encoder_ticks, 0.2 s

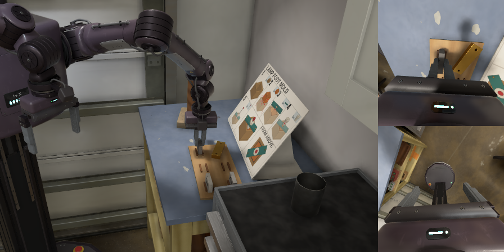R joints 156 22 -116 132 -48 46 -157, 304 -45 306, 0 0 -100, 0 -100 0, 110. L joints 108 2 126 104 51 10 -60, 371 482 54, 0 0 -100, 73 69 0, 13. Torso joints 770. Base. Camera 989 -444 774, -51 70 -51, 80 60 3
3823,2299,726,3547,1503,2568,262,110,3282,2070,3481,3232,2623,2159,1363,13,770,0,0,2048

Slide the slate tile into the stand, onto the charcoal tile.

3823,2300,726,3548,1503,2568,263,110,3336,2058,3445,3264,2642,2200,1340,0,770,0,0,2048
